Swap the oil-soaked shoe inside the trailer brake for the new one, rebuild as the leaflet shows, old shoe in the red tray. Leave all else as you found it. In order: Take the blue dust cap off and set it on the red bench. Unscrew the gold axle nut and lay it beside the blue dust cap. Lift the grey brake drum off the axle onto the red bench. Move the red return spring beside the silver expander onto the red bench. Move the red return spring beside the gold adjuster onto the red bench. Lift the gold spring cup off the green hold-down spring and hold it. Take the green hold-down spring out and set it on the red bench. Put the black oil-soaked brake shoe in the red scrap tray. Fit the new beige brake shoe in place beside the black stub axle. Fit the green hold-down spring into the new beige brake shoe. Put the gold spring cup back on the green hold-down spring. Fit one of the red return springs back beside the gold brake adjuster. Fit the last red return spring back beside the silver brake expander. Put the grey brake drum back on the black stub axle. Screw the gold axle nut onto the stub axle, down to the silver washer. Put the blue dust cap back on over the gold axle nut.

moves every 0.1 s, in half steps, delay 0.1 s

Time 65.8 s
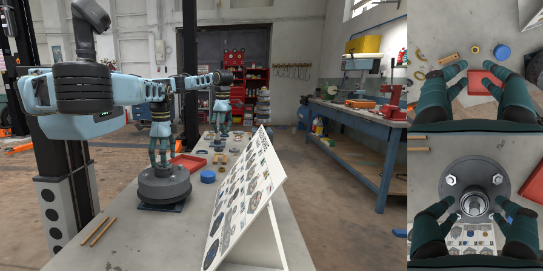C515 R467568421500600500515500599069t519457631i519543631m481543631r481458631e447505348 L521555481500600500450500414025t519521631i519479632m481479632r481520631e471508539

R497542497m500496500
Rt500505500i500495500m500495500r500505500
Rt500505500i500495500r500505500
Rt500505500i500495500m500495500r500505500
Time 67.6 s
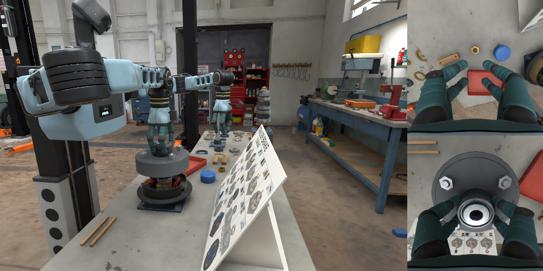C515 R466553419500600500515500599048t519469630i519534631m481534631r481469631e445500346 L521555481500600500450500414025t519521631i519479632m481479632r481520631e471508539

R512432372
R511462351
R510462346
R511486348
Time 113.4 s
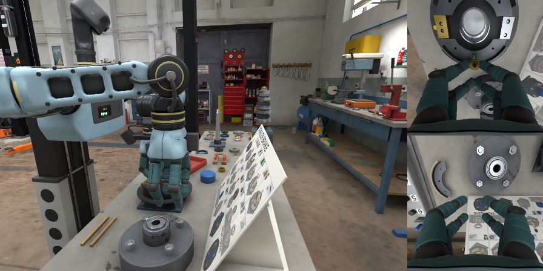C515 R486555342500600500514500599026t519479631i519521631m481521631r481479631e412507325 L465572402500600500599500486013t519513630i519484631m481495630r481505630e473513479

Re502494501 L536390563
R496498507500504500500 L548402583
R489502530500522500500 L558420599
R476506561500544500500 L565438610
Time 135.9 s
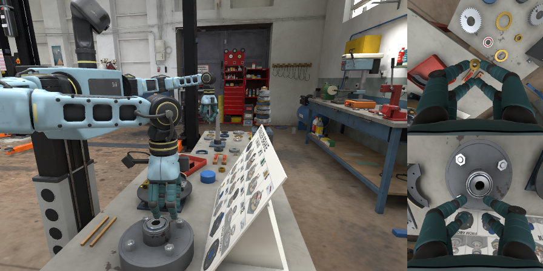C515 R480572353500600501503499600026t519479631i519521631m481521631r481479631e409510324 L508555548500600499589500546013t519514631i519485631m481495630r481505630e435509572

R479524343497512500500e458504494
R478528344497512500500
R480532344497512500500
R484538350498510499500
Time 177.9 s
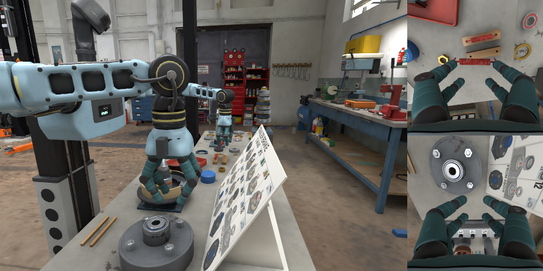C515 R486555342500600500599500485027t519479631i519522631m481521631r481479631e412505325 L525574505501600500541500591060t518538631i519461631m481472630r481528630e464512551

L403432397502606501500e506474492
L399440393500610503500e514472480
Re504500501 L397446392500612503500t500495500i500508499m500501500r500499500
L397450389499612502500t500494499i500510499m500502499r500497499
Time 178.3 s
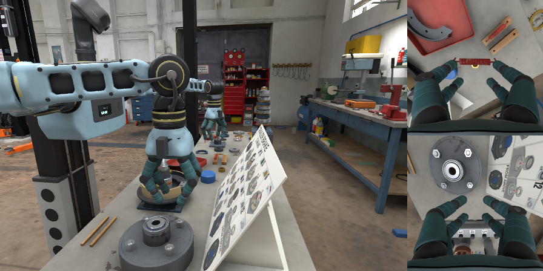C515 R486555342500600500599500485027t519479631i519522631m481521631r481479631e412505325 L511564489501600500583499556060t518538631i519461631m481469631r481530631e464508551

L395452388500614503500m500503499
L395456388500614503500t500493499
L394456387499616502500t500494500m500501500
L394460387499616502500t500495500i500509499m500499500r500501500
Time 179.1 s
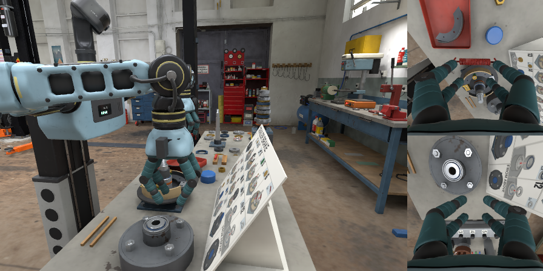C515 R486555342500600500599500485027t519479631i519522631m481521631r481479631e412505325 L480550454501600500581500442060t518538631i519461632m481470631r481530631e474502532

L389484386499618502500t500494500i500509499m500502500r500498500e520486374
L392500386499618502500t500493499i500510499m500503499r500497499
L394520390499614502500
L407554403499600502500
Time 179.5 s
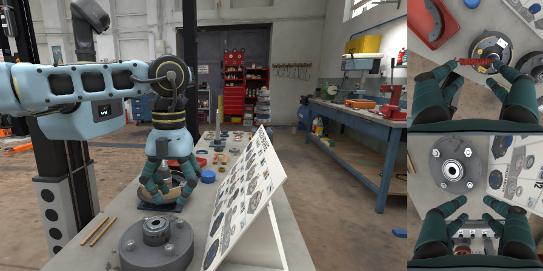C515 R486555342500600500599500485027t519479631i519522631m481521631r481479631e412505325 L464549436501600501532500405060t518538631i519461631m481471631r481529631e478499513

L424588422499580502500t500494500i500509499m500499500r500501500
L447620448499554502500t500496500i500507500m500497501r500503501
L467634471497534500500t500497500i500506500m500496501r500504501e497560459
L483622489i500505500m500496501r500504501
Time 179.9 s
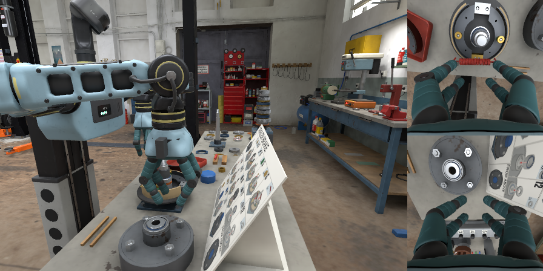C515 R486555342500600500599500485027t519479631i519522631m481521631r481479631e412505325 L453562424500600501491501400060t518538631i519461631m481471631r481529631e478505496

L491598498t500496500i500506499m500498500r500502500
L494560501t500494499i500509499m500502499r500498499
L496532502i500510499m500504499r500496499
hold
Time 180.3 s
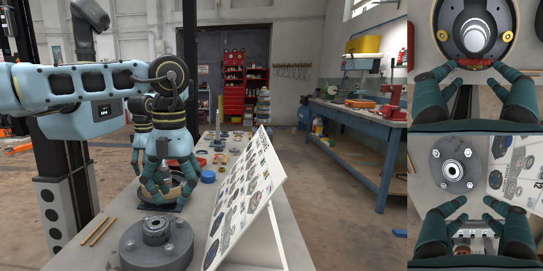C515 R486555342500600500599500485027t519479631i519522631m481521631r481479631e412505325 L451576423500600500486500401060t518538631i519461631m481469631r481531631e478512494

Li500511499
Li500510499
Lt500495500i500508499m500498500r500502500
Lt500496500i500507499m500497500r500503500
Lt500497501i500505500m500495501r500505501
Lt500497500
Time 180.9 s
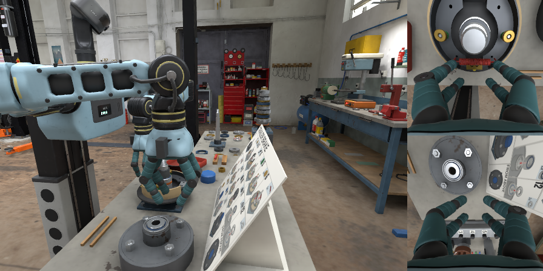C515 R486555342500600500599500485027t519479631i519522631m481521631r481479631e412505325 L451577423500600500486500401061t518538631i519461631m481471630r481529630e478513494

Lt500494499i500509499m500501500r500499500
Li500510499m500504499r500496499
Lt500494499
hold
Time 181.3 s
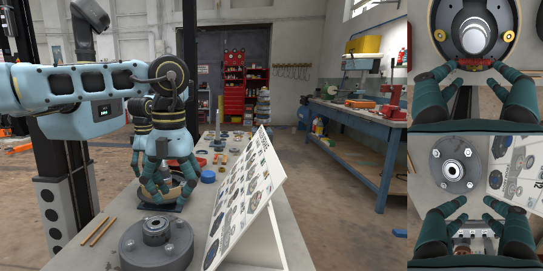C515 R486555342500600500599500485027t519479631i519522631m481521631r481479631e412505325 L451577423500600500486500401060t518538631i519461631m481470630r481530630e478513494

Lr500499500
Lt500495500i500509499m500499500r500501500
Li500508500m500498501r500502501
Lt500496500i500507500m500497501r500503501
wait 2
L499508504500500503500t500494500i500509499m500502500r500498500
L498518506502500504500i500510499
L498526506i500511499m500503500r500497500
L499526504i500510499
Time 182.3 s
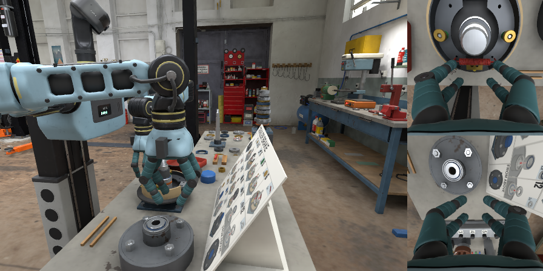C515 R486555342500600500599500485027t519479631i519522631m481521631r481479631e412505325 L451578423499600500485500401060t518538631i519461631m481470631r481530631e478514494

L499524502502500501500t500495500i500509499m500500499r500500499
L497522503t500496500i500506500m500497500r500503500
L497516503t500497500i500505500m500495500r500505500
Li500504500
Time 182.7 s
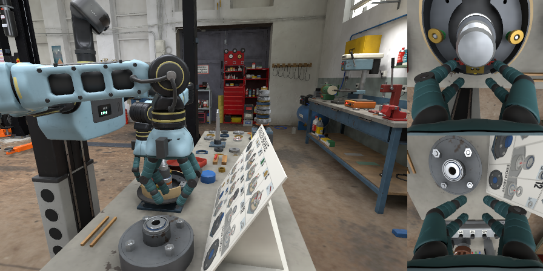C515 R486555342500600500599500485027t519479631i519522631m481521631r481479631e412505325 L451582423498600501486501401060t518538631i519461631m481471630r481529630e477516494

Lt500495499i500508499m500501500r500499500
Lt500494500i500510499m500504500r500496500
hold
Lt500493500
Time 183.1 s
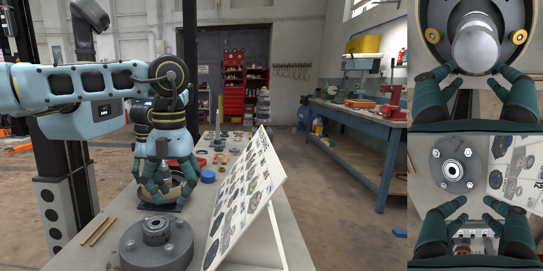C515 R486555342500600500599500485027t519479631i519522631m481521631r481479631e412505325 L451584423498600501486501401060t518538631i519461631m481469631r481531631e477516494

Lt500493499
Lt500496499i500507499m500498500r500502500
Lt501500500i500501500m500491501r500509501
Lt500503500i500497500m500487500r500513500
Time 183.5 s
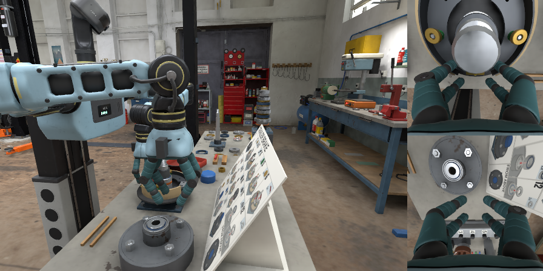C515 R486555342500600500599500485027t519479631i519522631m481521631r481479631e412505325 L451584423498600501486501401060t518538631i519461631m481471631r481529631e477516494

Lt500504500m500488500r500512500
Lt500504500i500496500
Lt500503500i500498500
Lt500501500
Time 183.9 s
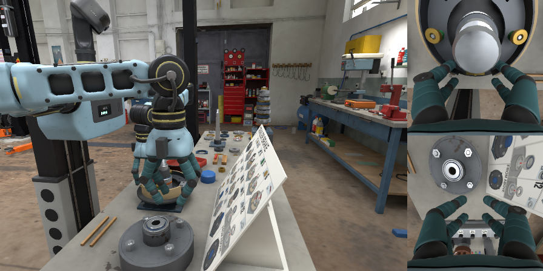C515 R486555342500600500599500485027t519479631i519522631m481521631r481479631e412505325 L451584423498600501486501401067t519542631i519458631m481459631r481541631e477516494

L499496502
L499472502
L499440502t500499500i500501500m500502500r500498500
L501402506500496500500m500501500r500499500
L504378511500492500500e503440515
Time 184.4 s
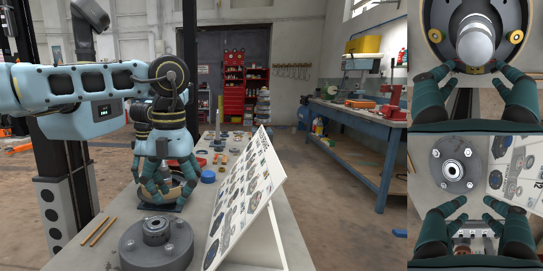C515 R486555342500600500599500485027t519479631i519522631m481521631r481479631e412505325 L451580423498600501486501401067t519542631i519458631m481458631r481541631e478515494

L517370530500474500500t500499500
L533376548500456500500
L554402576500428500500
L569434598500408500500
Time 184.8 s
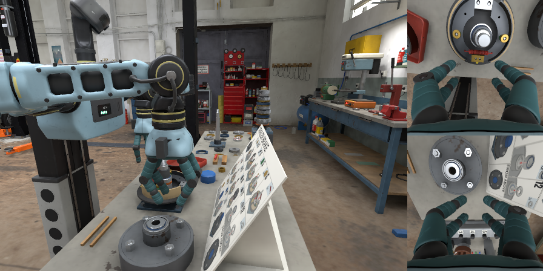C515 R486555342500600500599500485027t519479631i519522631m481521631r481479631e412505325 L454562426498600500496500400066t519541631i519459631m481459631r481541631e478506499

L581466613500392500500
L587490621503384500500e485494632
L589508622503380500500e475500635
L589520622503380500500e467504625
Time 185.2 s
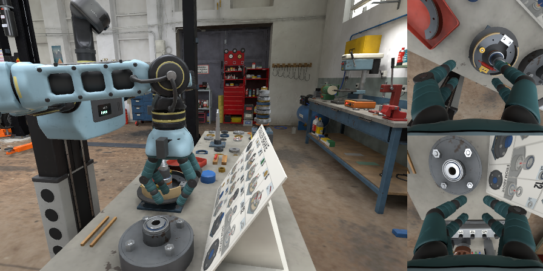C515 R486555342500600500599500485027t519479631i519522631m481521631r481479631e412505325 L465554441498600499546500411066t519541631i519459631m481459631r481541631e478503517

L589526622503382500500
L589532622503382500500
L587536624503382500500
L586540622501382498500
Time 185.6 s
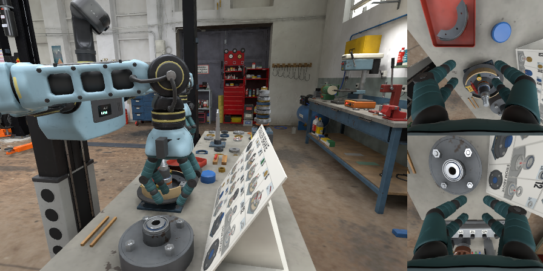C515 R486555342500600500599500485027t519479631i519522631m481521631r481479631e412505325 L479557459499600498589501455066t519541631i519459631m481459631r481541631e473504536

L587542621501382498500
L587544621503384500500e453516567
L586546619503384500500e457514555
L586546619503384500500e462510544
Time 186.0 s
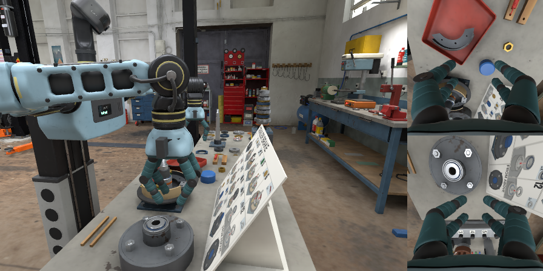C515 R486555342500600500599500485027t519479631i519522631m481521631r481479631e412505325 L493563477499600498599501516066t519541631i519459631m481459631r481541631e465508550

L584550618503386500500
L584552618503386500500
L584556615503388500500
L581564613503392500500
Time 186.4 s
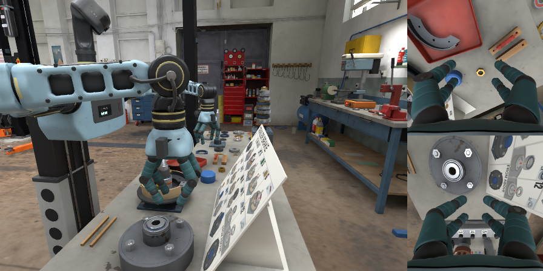C515 R486555342500600500599500485027t519479631i519522631m481521631r481479631e412505325 L506570495500600499572501569066t519541631i519459631m481459631r481541631e459510556

L571578600503404500500
L556588583503422500500
L536584553501448498500
L520570529
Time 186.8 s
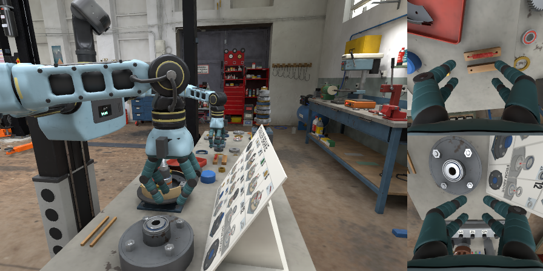C515 R486555342500600500599500485027t519479631i519522631m481521631r481479631e412506325 L518581511499600499527501596066t519541631i519459631m481459631r481541631e458514557

L505546512
L501524506501496498500
L497508503501498498500
Le503496497
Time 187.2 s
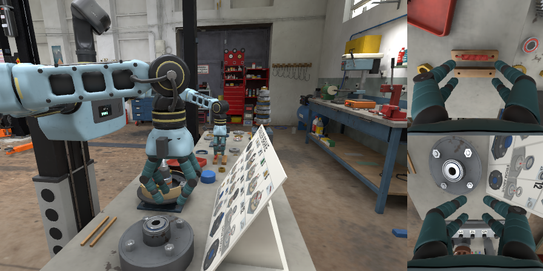C515 R486555342500600500599500485027t519479631i519522631m481521631r481479631e412506325 L521590514500600499515501599066t519541631i519459631m481459631r481541631e459517556

L497500500
hold
hold
hold
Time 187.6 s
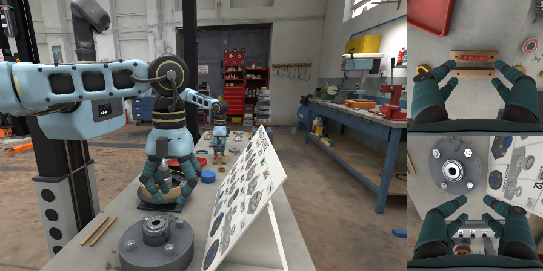C515 R486555342500600500599500485027t519479631i519522631m481521631r481479631e412505325 L521591514500600500514500599066t519541631i519459631m481459631r481541631e459516556

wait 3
L498498499
hold
hold
L498514499500502500500
L497526497500504500500
L497534497
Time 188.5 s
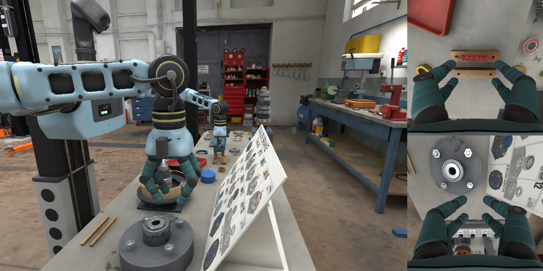C515 R486555342500600500599500485027t519479631i519522631m481521631r481479631e412505325 L521591514500600500515500599066t519541631i519459631m481459631r481541631e459516556

L497530497
L498520499
hold
hold
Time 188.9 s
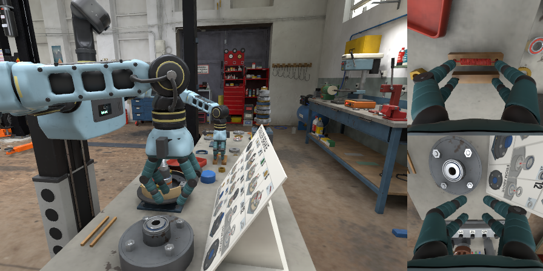C515 R486555342500600500599500485027t519479631i519522631m481521631r481479631e412505325 L521596514500600500516500599066t519541631i519459631m481459631r481541631e460518555

hold
Lt500495500i500505500m500505500r500495500
hold
Lt500495500m500505500r500495500
L497502500t500498500i500502500m500502500r500498500
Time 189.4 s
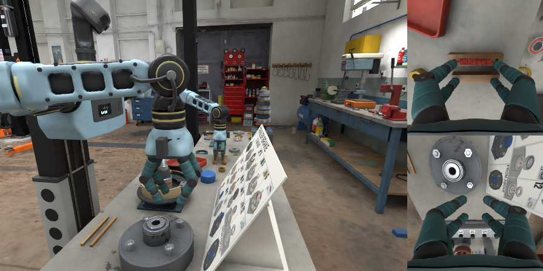C515 R486555342500600500599500485027t519479631i519522631m481521631r481479631e412505325 L521596514500600500516500599061t519538631i519461631m481463631r481537631e460518555

Lt500495500i500507500m500506500r500494500
Lt500493499i500510499m500509499r500491499
hold
hold
hold
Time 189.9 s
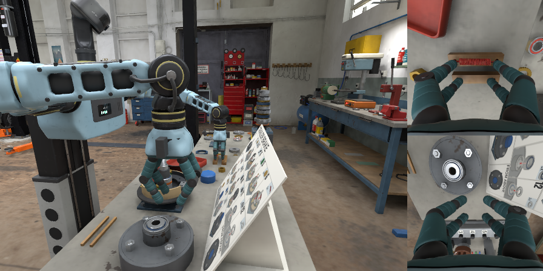C515 R486555342500600500599500485027t519479631i519522631m481521631r481479631e412505325 L521596513500600500516500599060t519538631i519461631m481470630r481530630e460518555

Lt500494500m500500501r500500501
Lt500495500i500508499m500498500r500502500
Lt500496500i500507499m500497500r500503500
Lt500497500i500505500m500496500r500504500
L499496502m500496500r500504500
L499488502t500495500i500508500m500501500r500499500
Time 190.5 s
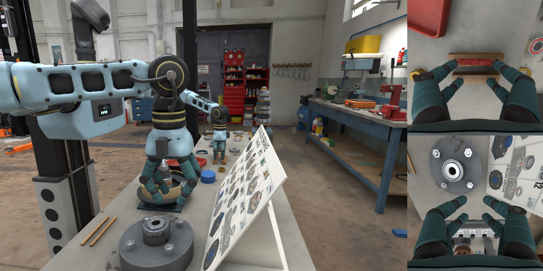C515 R486555342500600500599500485027t519479631i519522631m481521631r481479631e412505325 L521596513500600500516500599061t519538631i519462631m481469630r481531630e460518555

L499480502t500494500i500510499m500503500r500497500
L497476500t500493500m500504500r500496500
L497478500
hold
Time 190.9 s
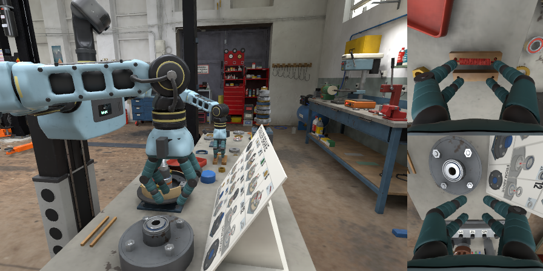C515 R486555342500600500599500485027t519479631i519522631m481521631r481479631e412505325 L521593514500600500516500599060t519538631i519462631m481471630r481529630e460518555

L497492500t500494499i500509499
Lt500495499i500508499m500498500r500502500
Lt500496499i500506499m500496500r500504500
Lt500498500i500505500m500495500r500505500
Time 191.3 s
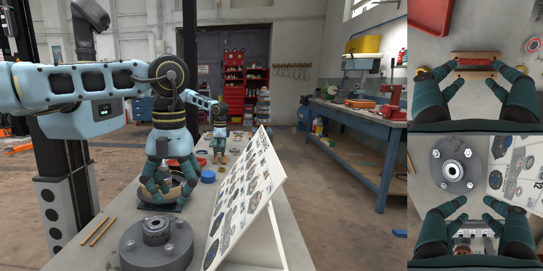C515 R486555342500600500599500485027t519479631i519522631m481521631r481479631e412505325 L521592514500600500516500599061t519538631i519461631m481471630r481529630e459517555

Li500504500
L498482499t500495500i500508500m500501500r500499500
L497454495t500494500i500510499m500504500r500496500
L489428475
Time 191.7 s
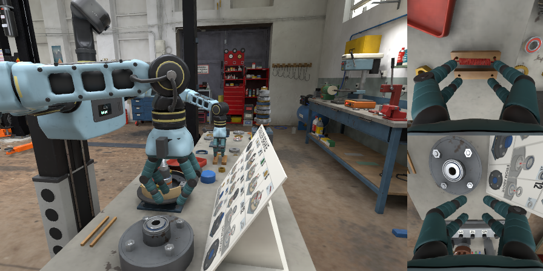C515 R486555342500600500599500485027t519479631i519522631m481521631r481479631e412505325 L521591513500600500516500599061t519538631i519461631m481468630r481532630e459517555

L476412447t500494500e508468496
L463410415
L454420392
L447432379t500495500i500508500m500499500r500501500
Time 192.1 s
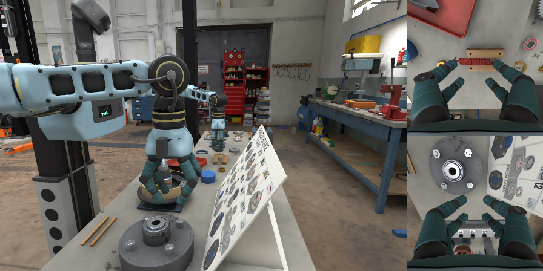C515 R486555342500600500599500485027t519479631i519522631m481521631r481479631e412506325 L518579505500600500516500599060t519538631i519461631m481471630r481528630e460513556

L445442372t500496500i500507500m500497500r500503500
L443450368i500506500m500496500r500504500
L444454366m500497500r500503500e547480433
L443460365t500495499i500509499m500501500r500499500e547478427
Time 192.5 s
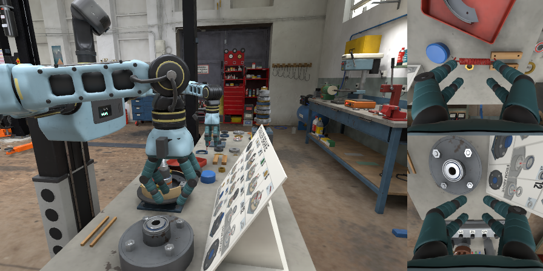C515 R486555342500600500599500485027t519479631i519522631m481521631r481479631e412506325 L510570485500600500516500599060t519538631i519461631m481469630r481531630e465510550

L443462365t500494499i500510499m500503500r500497500
L441464364500498500500m500504500r500496500
L441466364
L441468364
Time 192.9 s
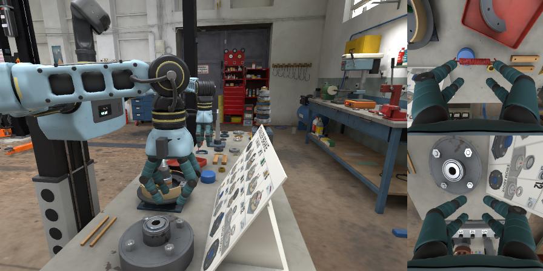C515 R486555342500600500599500485027t519479631i519522631m481521631r481479631e412505325 L501564464500600501516499599060t519538631i519461631m481471631r481529630e472507537

L441472364t500495500i500509499m500499500r500501500
L441476364497500500500t500496500i500506499m500496500r500503500e523486387
L441482364t500497500i500505499m500495500r500505500e515486381
L441496366497498500500t500498500i500504500m500495500r500505500
